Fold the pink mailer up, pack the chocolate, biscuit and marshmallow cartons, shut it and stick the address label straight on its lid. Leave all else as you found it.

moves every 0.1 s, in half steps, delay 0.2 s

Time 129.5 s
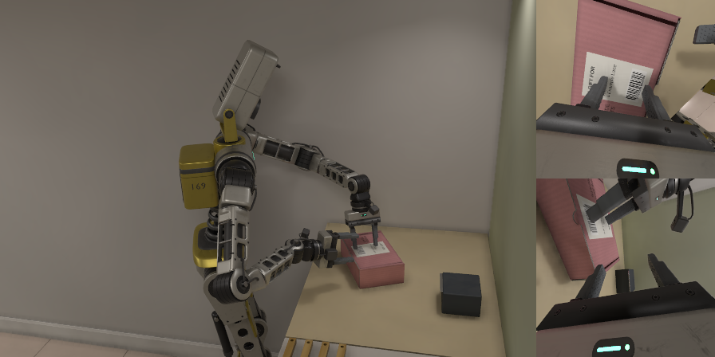C523 R555741656591521535519402507080e461717578 L567753684508597476401504485080e525698758

R508476447 L489416517522500502500
R505484464 L489420517520500502500
R503492482 L491436515516500501500
R500496494 L493456511512500501500
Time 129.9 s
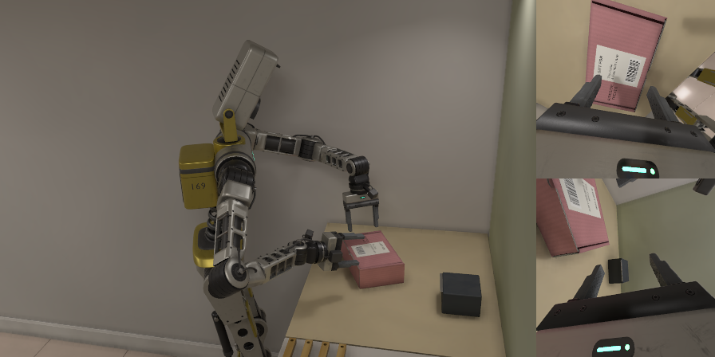C523 R557735643591521535519402508080e460705571 L565735687507599490401505485080e529688756

L498478506
R500500500
L500500500502500500500
hold
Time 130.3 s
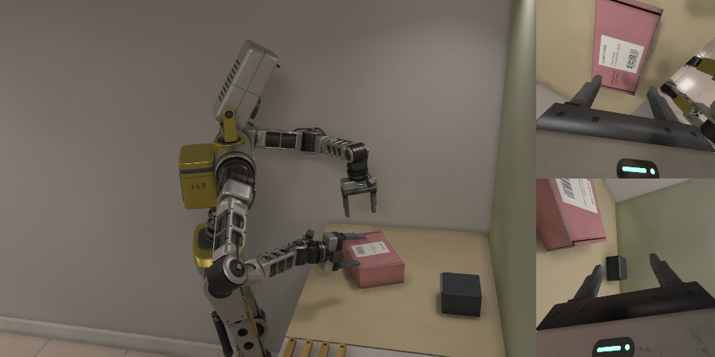C523 R557734641591521535519402508080e460704570 L564727689506600497401506486080e530684755

hold
hold
hold
hold
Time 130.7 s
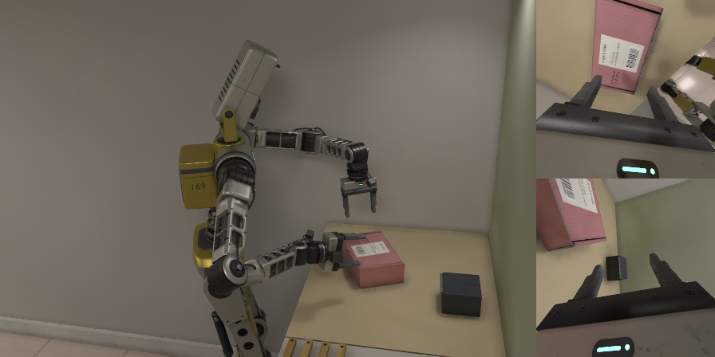C523 R557734641591521535519402508080e460704570 L564727689506600498401506486080e530684755

hold
hold
hold
hold
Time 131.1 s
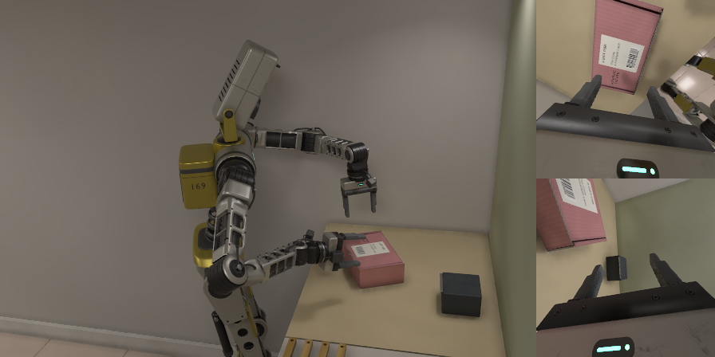C523 R557734641591521535519402508080e460704570 L564727689506600498401506486080e530684755

hold
hold
